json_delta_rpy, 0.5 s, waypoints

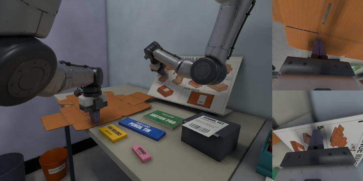R 440 -353 170, 11 -67 -74, -7 -74 66, 0. L 407 127 15, 1 -3 -100, 2 -100 3, 0. Base. Camera -85 368 260, 70 -67 -23, -69 -72 1

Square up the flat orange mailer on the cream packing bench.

{"right": {"position": {"x": -4.5, "y": -10.9, "z": -6.4}, "rotation": {"roll": -0.3, "pitch": -0.1, "yaw": 0.5}, "grip": 0.05}, "left": {"position": {"x": -20.7, "y": 11.0, "z": -18.1}, "rotation": {"roll": 1.7, "pitch": 1.1, "yaw": 0.3}, "grip": 0.05}}
